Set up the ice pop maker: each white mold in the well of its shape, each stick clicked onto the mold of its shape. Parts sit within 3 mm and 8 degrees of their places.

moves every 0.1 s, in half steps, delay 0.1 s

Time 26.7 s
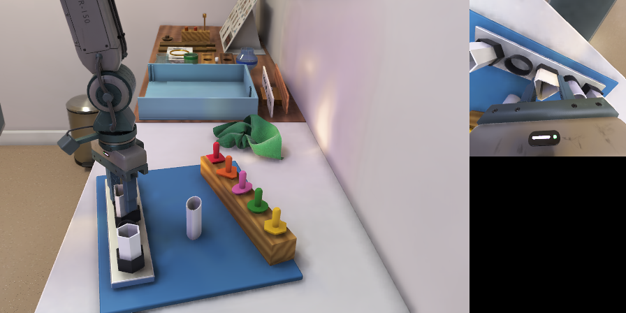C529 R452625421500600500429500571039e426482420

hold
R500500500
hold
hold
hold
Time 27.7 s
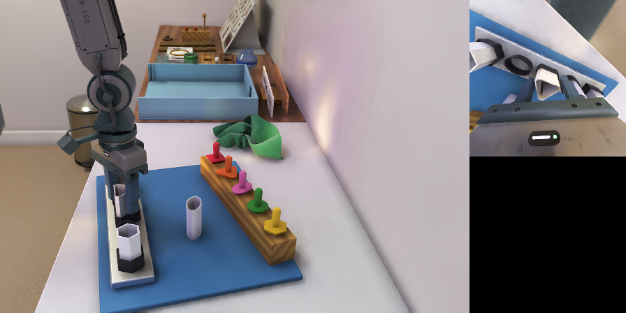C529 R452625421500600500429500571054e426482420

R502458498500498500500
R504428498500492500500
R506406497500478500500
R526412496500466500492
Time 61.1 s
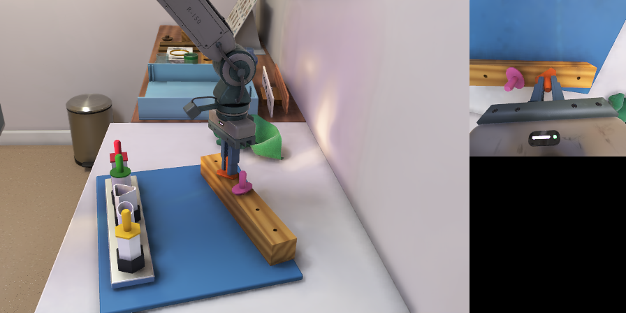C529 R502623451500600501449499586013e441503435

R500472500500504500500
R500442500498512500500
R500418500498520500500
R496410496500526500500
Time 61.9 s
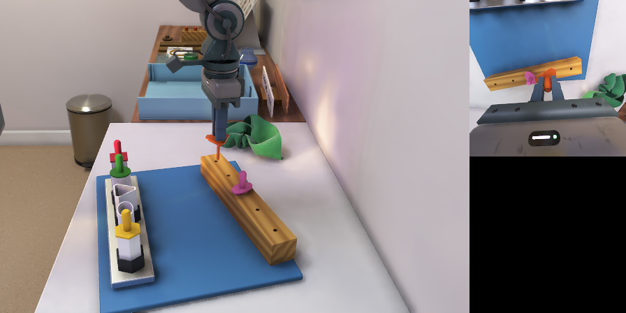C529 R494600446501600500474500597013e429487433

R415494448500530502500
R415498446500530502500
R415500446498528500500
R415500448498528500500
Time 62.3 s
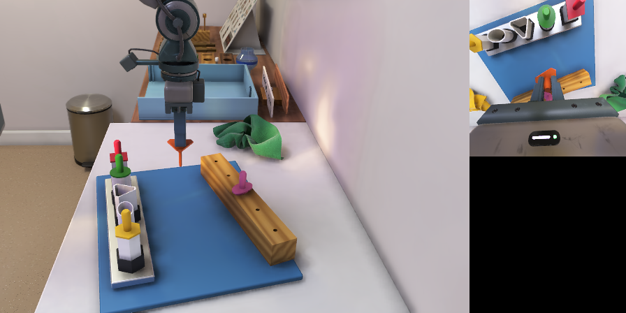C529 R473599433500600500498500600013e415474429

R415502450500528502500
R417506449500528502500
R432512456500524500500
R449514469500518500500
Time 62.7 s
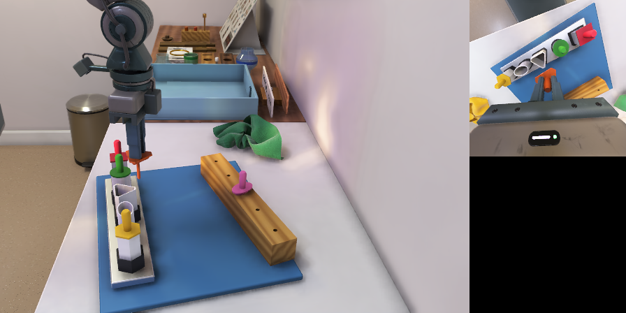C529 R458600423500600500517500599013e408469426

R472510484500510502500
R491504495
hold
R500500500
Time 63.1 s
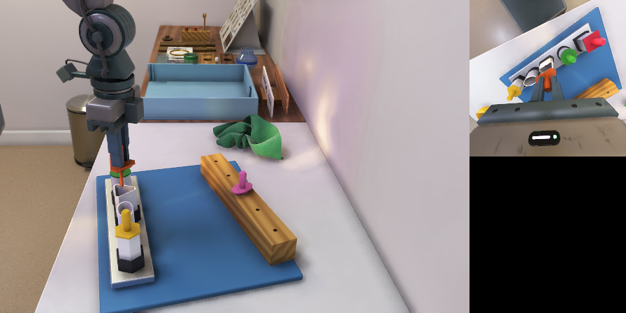C529 R453601420500600501523499597013e407468424

R500504500
R500528498500502500500
R500552498500504500500
R500556500
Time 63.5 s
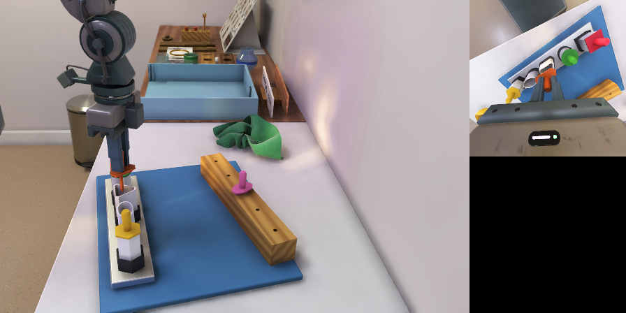C529 R452607420500600501524500597013e412471424

R500546500
R500534500
R500528500
R500524500
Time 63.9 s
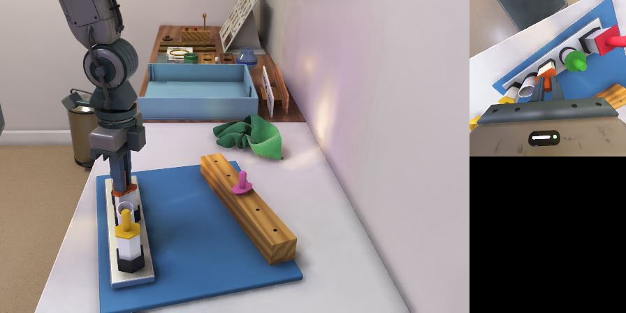C529 R453615420500600501524499597013e418476423

R498528500
R500528500
R500526498
hold
hold
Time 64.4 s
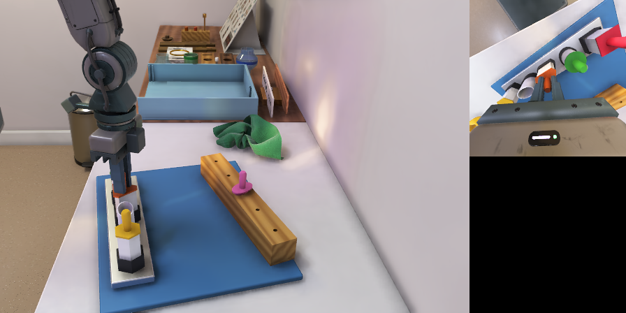C529 R452615420500600501524499597013e419476423

R500510498
R500498498
R500496498
hold
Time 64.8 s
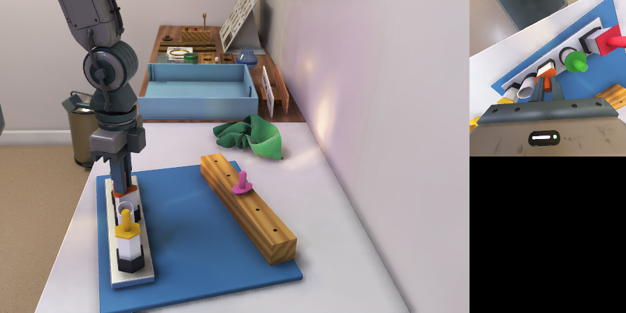C529 R453615420500600501524499597013e418476423

hold
R500500500
R500504500498500500519
hold
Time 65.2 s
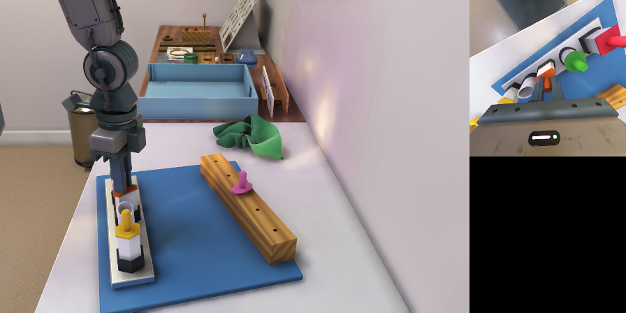C529 R453615420500600501525499597013e418476423

hold
hold
R500496498
R500474498
R500446500
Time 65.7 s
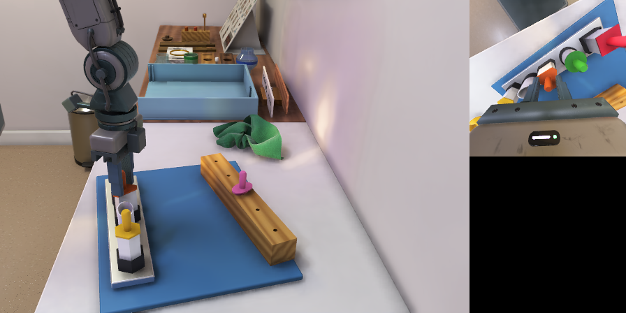C529 R453614420500600500525500597032e416474424

R502420502
R512410503
R541430510
R572460519
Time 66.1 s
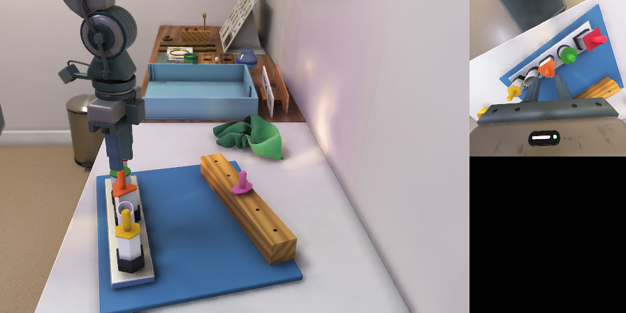C529 R454599420500600500525500597032e406467424

R593486524
R599498525
R597502525
R599502527
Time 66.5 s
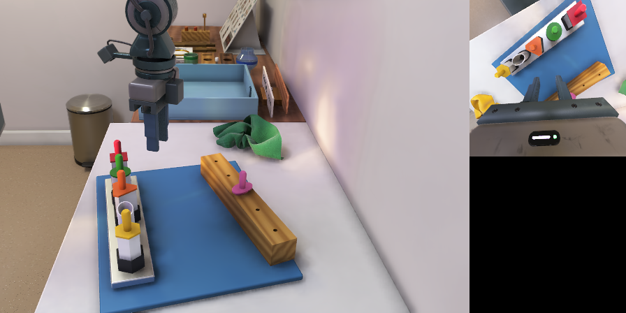C529 R474594426499600500524500597032e415474428

R599502527
R599502527
R599502525
R593508524
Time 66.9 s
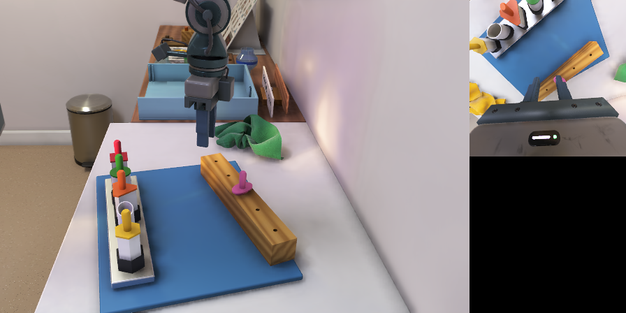C529 R496594431499600500524500597032e427485431

R570540520
R543572512
R521578506
R506564501
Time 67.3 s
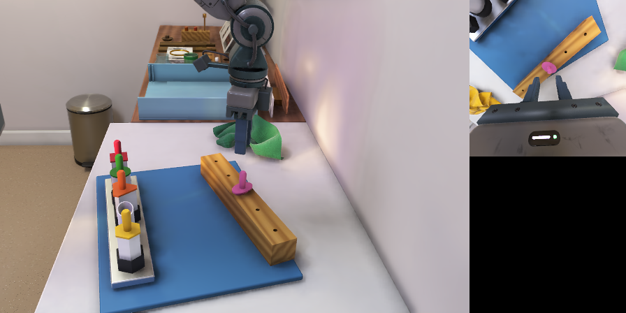C529 R508602435499600500524500597032e436495433

R500536500
hold
hold
hold
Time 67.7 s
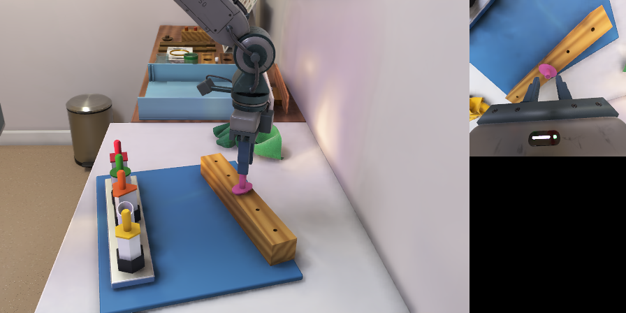C529 R510611435500600500524500597032e439500433

R498522498
R498546498
R498556500
R500550500
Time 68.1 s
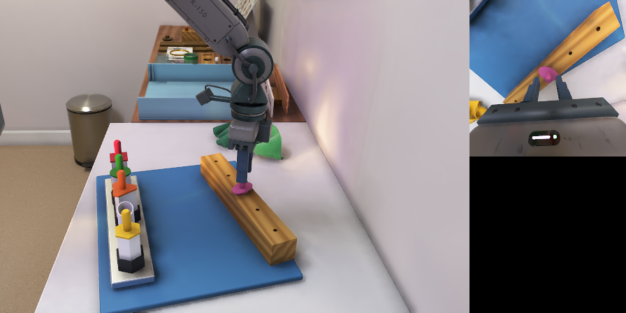C529 R509619435500600500524500597032e442504433

R498530500
hold
hold
R500500500500500500468
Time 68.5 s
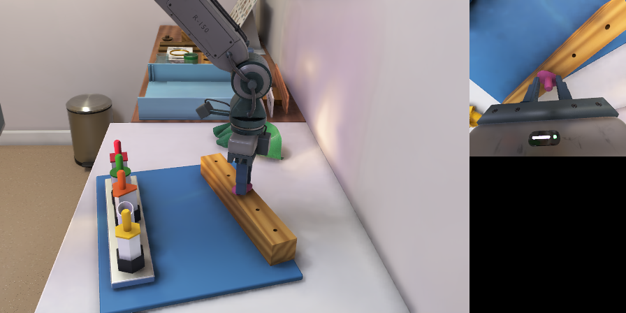C529 R509623435500600500524500597032e443506433

hold
hold
hold
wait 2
R500468500500490500500
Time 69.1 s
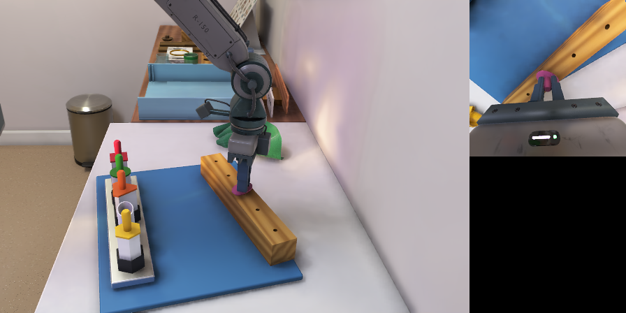C529 R509623435500600501524500597013e443506433

R500436500500480500500
R500412498500472500500
R494412497500466500500
R466432481500462500500
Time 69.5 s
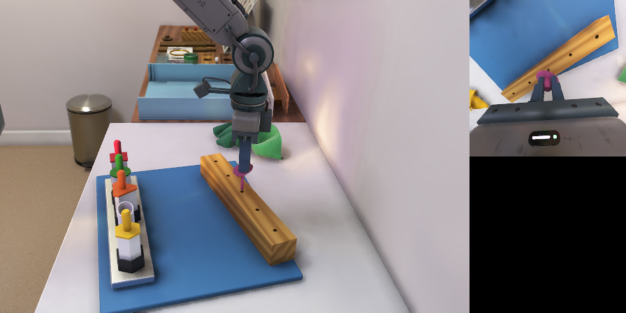C529 R509609435500600500508500600013e439500432

R434460464500462500500
R417480453500462500500
R415492452500462502500
R415496452500462502500
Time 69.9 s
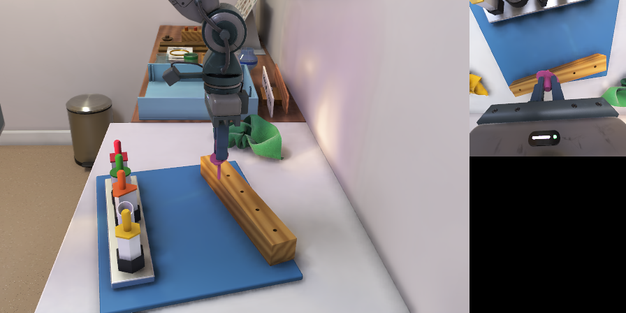C529 R495601427501600500479500598013e429486425

R415498452500464500500
R413498452500464500500
R413500452500462502500
R413500452500462502500
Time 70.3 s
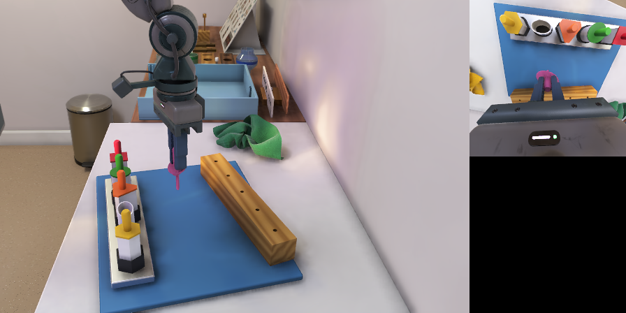C529 R476601416500600500453500588013e419477417

R415502454502462500500
R426504459502466500500
R441504465500474500500
R466504481498486502500
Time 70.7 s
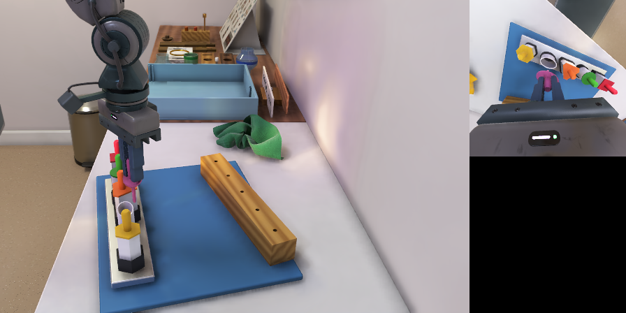C529 R458601406501600501430500571013e408470408

hold
R500500500500500500500
hold
hold
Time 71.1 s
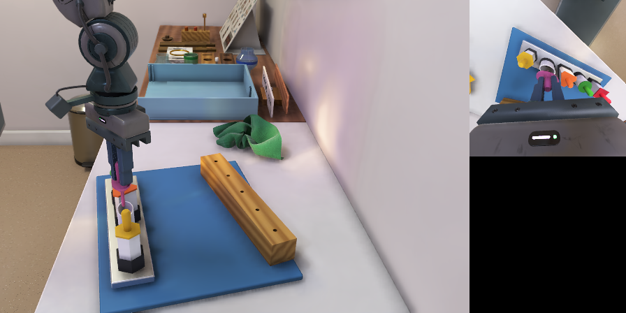C529 R456602405500600500428500570013e408470408

R502522500
R504546500
R504554500
R502546500500502500500
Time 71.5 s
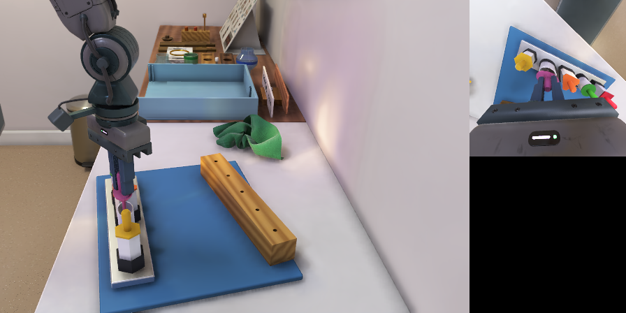C529 R457609405500600500429500570013e414474407

R500536500
R500526500
R500522500
R498520500
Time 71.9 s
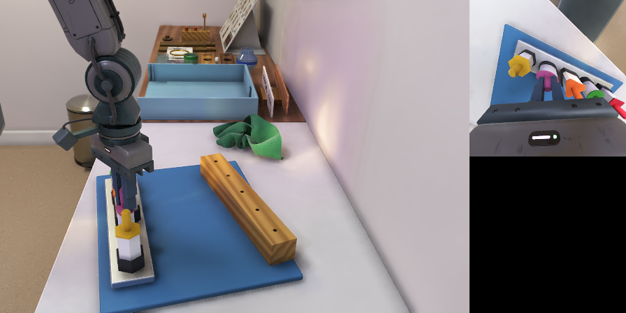C529 R457615405500600500429500571013e418477407

R500526500
R500528500
R500528498
hold
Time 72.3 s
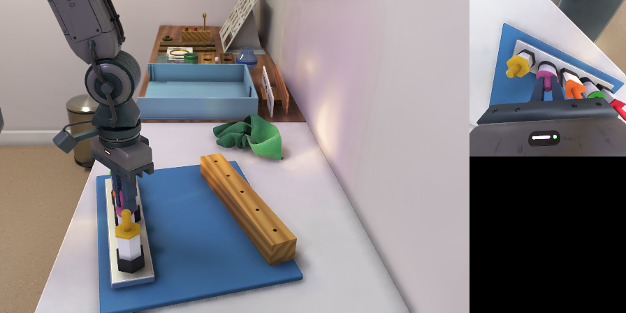C529 R457615406501600500429500571013e420478407

hold
R500512498
R500498498
R500496498
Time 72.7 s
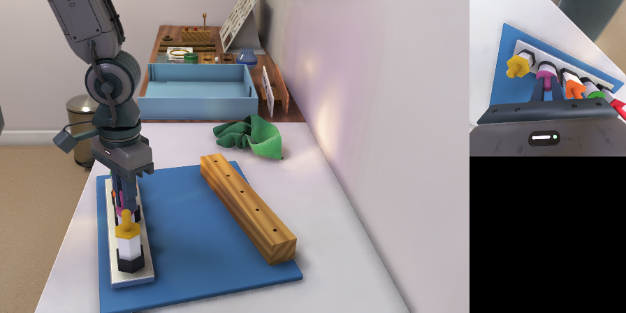C529 R457615405500600501429500571013e419477407

hold
hold
R500500500
R500504500498500500519
hold
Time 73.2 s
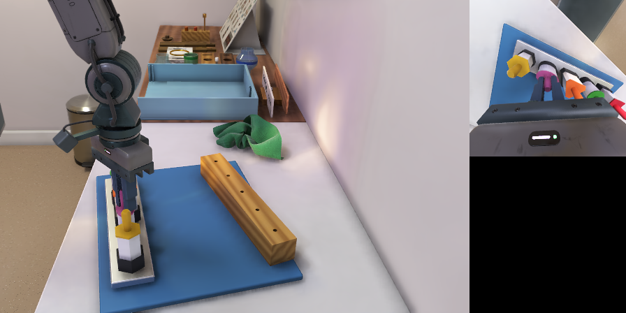C529 R457615405500600501429500571014e419477407

hold
hold
R500498500
R500472500
R500442500
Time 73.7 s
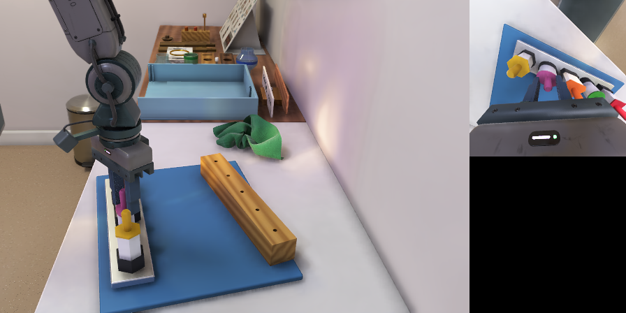C529 R457615405500600500429500571032e417476407

R496416500
R490404499500500500540
R466410503502500500540
R442426505502500500540
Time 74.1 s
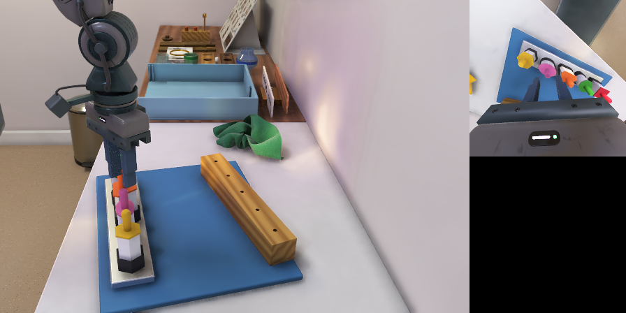C529 R455596405500600500429500570053e400465409

R434448506500500502540
R442466505500500502534
R466484503
hold
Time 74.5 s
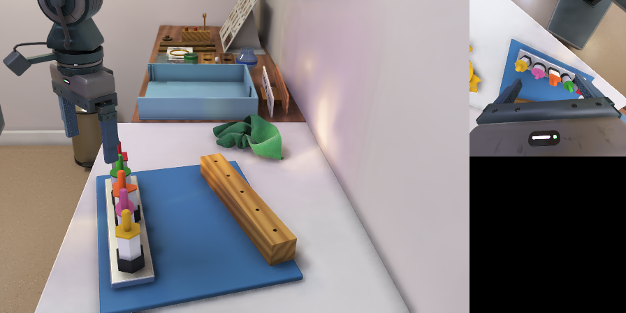C529 R443586407500600500429500570110e386460413

hold
hold
hold
hold
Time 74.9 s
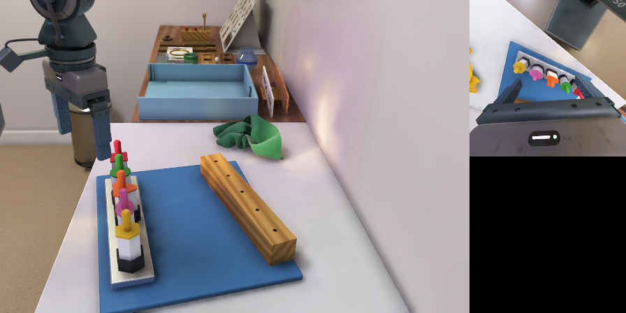C529 R442586407500600501429499570110e386460413

R500500500
hold
hold
hold
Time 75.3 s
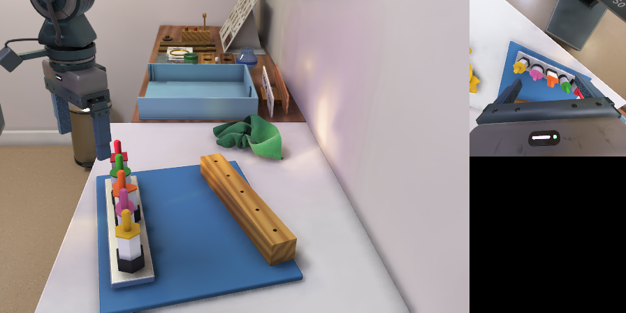C529 R442586407500600501429499570110e386460413

hold
hold
hold
hold
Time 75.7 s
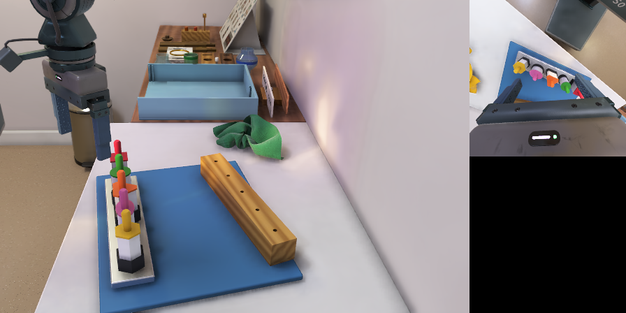C529 R442586407500600501429499570110e386460413

done
